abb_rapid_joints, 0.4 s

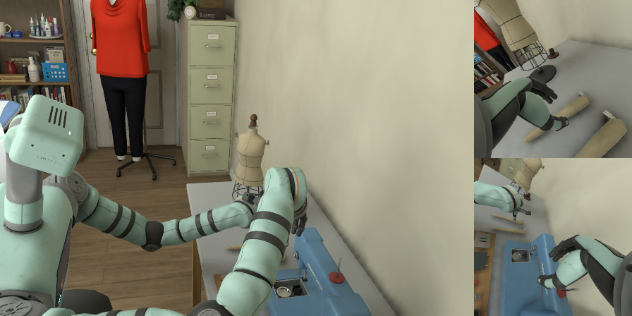R joints 100 40 -51 74 110 -93 39, 609 -27 319, 0 0 -100, 71 70 0, 40, tips 12 13 104, 17 66 105, 4 66 106. L joints 51 18 -4 79 26 -125 139, 648 316 66, 38 -3 -92, -8 -100 0, 40, tips 13 -13 105, 18 -66 106, 4 -66 105. Torso joints 205. Base. Camera 297 -709 860, 22 87 -43, 97 -22 6
T_ROB_R: MoveAbsJ [100.2,39.8,-50.6,74.1,109.9,-93.3,39.1], vmax, fine, tool0;
T_ROB_R: g_MoveTo 39.6;
T_ROB_R: Set_thumb [12.3,13.4,104.2];
T_ROB_R: Set_index [17.5,65.6,105.3];
T_ROB_R: Set_middle [3.9,65.5,105.6];
T_ROB_L: MoveAbsJ [50.9,18.5,-4.2,79.5,25.6,-124.8,139.4], vmax, fine, tool0;
T_ROB_L: g_MoveTo 39.9;
T_ROB_L: Set_thumb [12.8,-13.3,104.5];
T_ROB_L: Set_index [18.0,-65.6,105.5];
T_ROB_L: Set_middle [3.5,-66.1,105.1];
Set_torso [204.8];
Set_base [0.0,0.0,0.0];

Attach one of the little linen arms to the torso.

T_ROB_R: g_MoveTo 40.0;
T_ROB_R: Set_thumb [12.2,13.5,104.2];
T_ROB_R: Set_index [17.9,65.4,105.3];
T_ROB_L: MoveAbsJ [50.0,22.3,-9.1,74.8,26.0,-115.8,138.2], vmax, fine, tool0;
T_ROB_L: Set_thumb [12.9,-13.1,104.5];
T_ROB_L: Set_index [17.9,-65.8,105.5];
T_ROB_L: Set_middle [3.5,-66.7,104.6];
